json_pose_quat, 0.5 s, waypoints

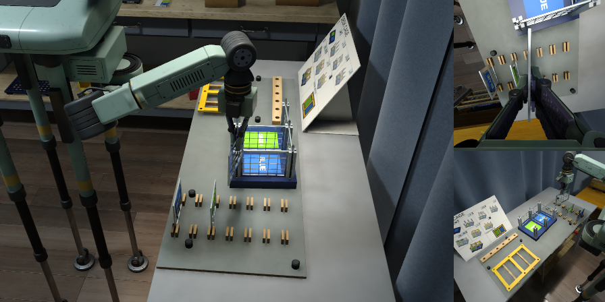R 585 -247 1062, 0 0 -100, 98 -20 0, 2. Base. Camera 636 -1171 1767, -6 78 -62, 100 8 0
{"arm": {"position": [0.585, -0.247, 1.062], "rotation": [0.003, 0.775, 0.632, 0.000], "gripper": 0.002}, "base": [0.000, 0.000, 0.000]}

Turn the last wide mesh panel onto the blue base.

{"arm": {"position": [0.615, -0.089, 1.088], "rotation": [0.005, 0.929, 0.369, -0.007], "gripper": 0.000}}
